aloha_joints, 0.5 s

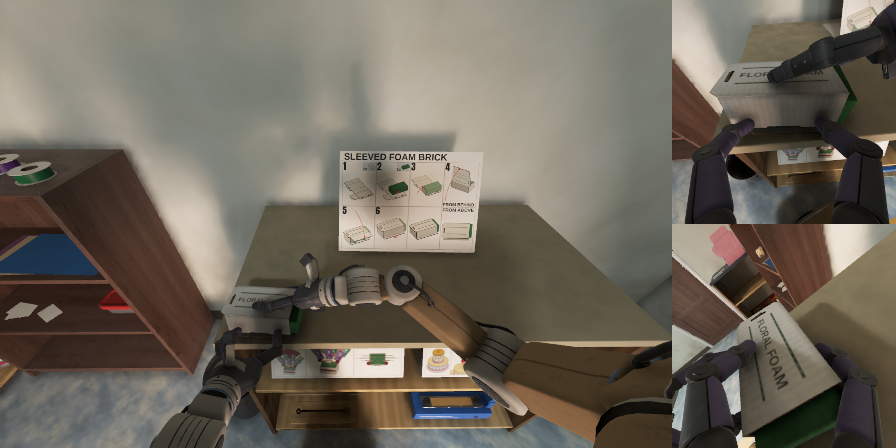R joints 24 14 -26 91 -46 -23 154, 486 -17 50, 49 76 -42, 57 -65 -51, 68, tips 0 -41 146, 0 44 146. L joints 22 17 -78 112 49 -52 100, 421 27 33, 81 -35 -47, -40 -91 -1, 71, tips 0 44 146, 0 -43 147. Torso joints 487. Base. Camera 102 -32 549, 73 -29 -62, -36 -93 0
[0.382, 0.302, -1.357, 1.947, 0.850, -0.912, 1.742, 0.56, 0.000, 0.044, 0.146, 0.000, -0.043, 0.147, 0.427, 0.253, -0.460, 1.595, -0.801, -0.396, 2.689, 0.54, 0.000, -0.041, 0.146, 0.000, 0.044, 0.146, 0.487, 0.000, 0.000, 0.000]

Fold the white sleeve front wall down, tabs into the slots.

[0.387, 0.296, -1.351, 1.938, 0.842, -0.912, 1.751, 0.56, 0.000, 0.044, 0.147, 0.000, -0.044, 0.147, 0.422, 0.251, -0.461, 1.600, -0.800, -0.399, 2.692, 0.39, 0.000, -0.034, 0.146, 0.000, 0.033, 0.146, 0.487, 0.000, 0.000, 0.000]
